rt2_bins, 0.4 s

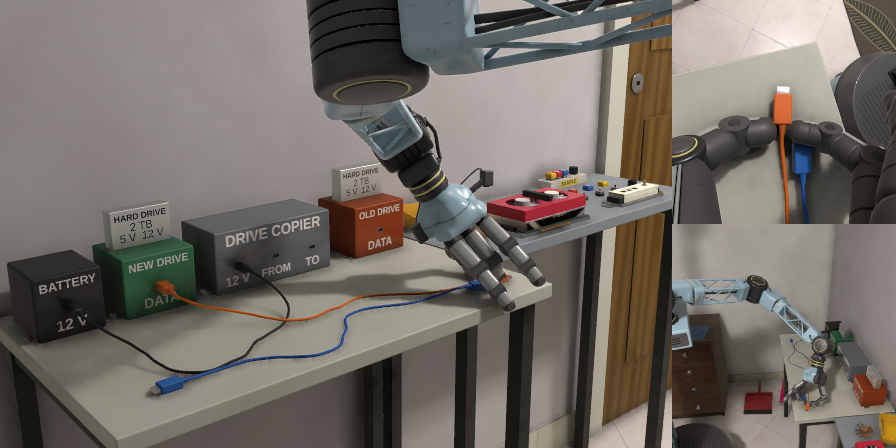R 620 -297 790, -40 -35 -85, -80 58 15, 10, tips 0 -19 158, 30 103 173, 0 14 160, -30 101 173. Camera 56 865 1242, 58 -77 -27, -80 -60 -2

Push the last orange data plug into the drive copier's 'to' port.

0 128 128 145 128 126 148 255 128 125 130 128 122 131 128 132 132 128 125 129
